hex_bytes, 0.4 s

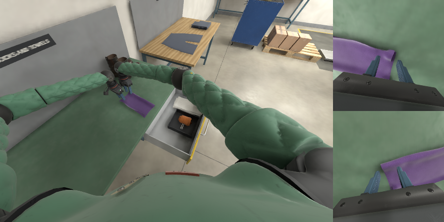R -323 686 694, 4 99 -14, 81 -11 -57, 46. L -366 685 623, 15 99 0, -80 12 59, 46. Base. Head -8 54. Camera 916, 0 81 58, 100 -1 0

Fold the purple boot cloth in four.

80D80C8D97F380680B93D8187F28E280880E809949800800800800800
